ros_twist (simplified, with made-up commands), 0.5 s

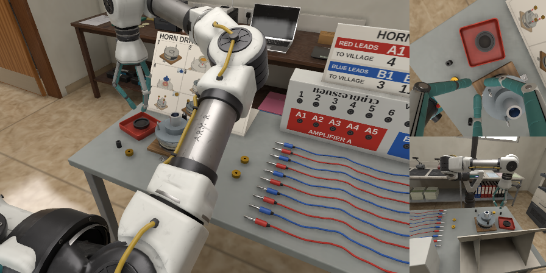R 601 77 963, 1 0 -100, 39 -92 0, 26, tips 0 -19 200, 17 10 200, -17 9 200. Base. Camera 0 -333 1385, 75 25 -61, 32 -95 0

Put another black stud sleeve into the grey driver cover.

twist: {linear: {x: -0.080, y: 0.111, z: -0.149}, angular: {x: 0.00, y: 0.01, z: 0.00}}
gripper: {position: 0.026}
thumb: {thumb_x: 0.000, thumb_y: 0.000, thumb_z: 0.000}
index: {index_x: 0.000, index_y: 0.000, index_z: 0.000}
middle: {middle_x: 0.000, middle_y: 0.000, middle_z: 0.000}
cmd_vel: {linear: {x: 0.000, y: 0.000}, angular: {z: 0.000}}
